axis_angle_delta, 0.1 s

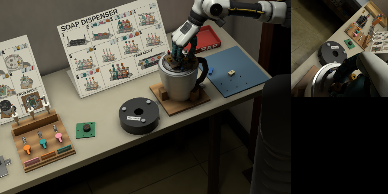R 419 -335 1005, 0 0 -100, 72 70 0, 24, tips 15 27 124, 23 66 125, 6 66 125, -10 40 66, -22 39 60. Base. Camera 206 1011 2150, 19 -69 -70, -98 -20 -7

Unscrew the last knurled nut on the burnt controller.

position: 0.0 0.0 -0.2; gripper: 1.5; thumb: 0.0 0.5 0.0; index: 0.0 -0.4 0.0; middle: 0.0 -0.5 0.0; ring: 0.0 0.0 0.1; little: 0.0 0.0 0.0
base: 0.0 0.0 0.0
